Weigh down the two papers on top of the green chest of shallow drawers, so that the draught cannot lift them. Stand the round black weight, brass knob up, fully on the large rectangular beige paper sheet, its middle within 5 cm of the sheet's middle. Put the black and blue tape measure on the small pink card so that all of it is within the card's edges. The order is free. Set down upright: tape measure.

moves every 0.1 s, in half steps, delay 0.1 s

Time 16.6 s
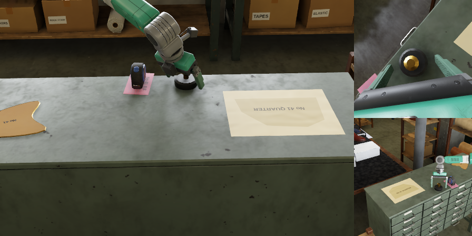C537 R500684538527589537581500441110e422611573

hold
R500500500500500500464
hold
hold
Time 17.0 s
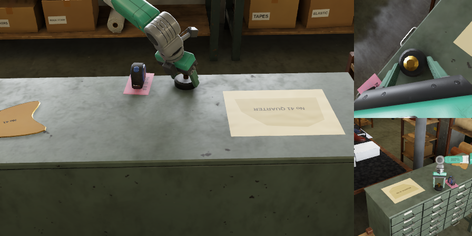C537 R500685538527589537581500441072e422611573

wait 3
R503478497500506500500e504484507
R509454492500514500500e507468515
R536436478502526499500e521456506
R559434458500536500500
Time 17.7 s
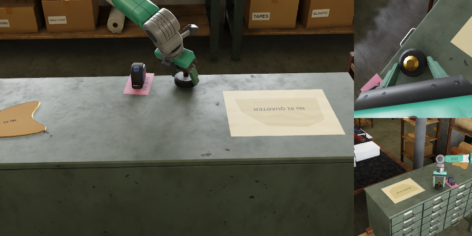C537 R501679537529589535577500436072e424607574

R578448440500542500500
R587468435500542500500
R588486431502542499500e550480445
R590490430500542497500e551480439
